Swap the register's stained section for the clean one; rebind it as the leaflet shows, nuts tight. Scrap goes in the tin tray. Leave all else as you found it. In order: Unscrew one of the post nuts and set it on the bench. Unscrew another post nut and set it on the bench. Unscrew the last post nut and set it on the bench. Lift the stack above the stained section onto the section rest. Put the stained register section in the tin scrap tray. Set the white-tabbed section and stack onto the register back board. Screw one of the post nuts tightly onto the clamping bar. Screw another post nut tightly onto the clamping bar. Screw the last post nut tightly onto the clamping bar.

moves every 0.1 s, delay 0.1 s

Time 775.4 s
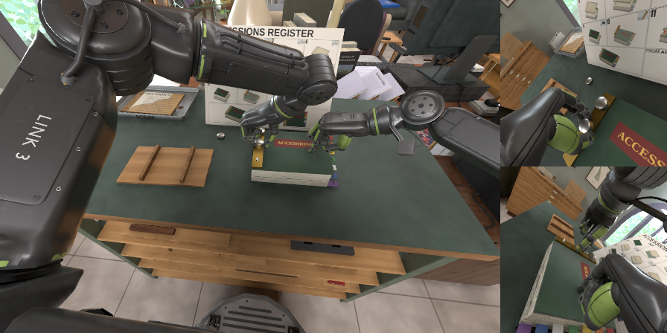C549 R539590346466593513412464531000t521544580i516553626m506544575r490540566l480534561e617557272 L503587351500600500581500442018t515470624i524438625m506436625r490460565l479461559e452516313 E507549

L498499499500552499500t500489497i499506498m500506498r500500497l501500497e456489498
L497499498500556499500t499488496i499507498m500506498r500500497l501499497
L497499498500556500500t499486495m500507497r500500497
L497499499500555500500t499484495i499508497m500508497r500500497l500500498e447509496
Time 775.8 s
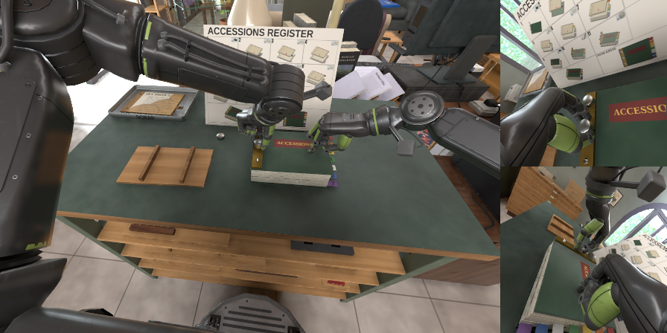C549 R539591346466593513412464531000t521544580i516553626m506544575r490540566l480534561e617558272 L502587351500600500518500402017t516469624i524438625m506437625r490460561l479460555e432515313 E507549

L497499499500552499500r500500497l500500498
L497499499500547499500l500500498e462510493
L497499499500544499500r500499498l500499498
L497499500500541500500
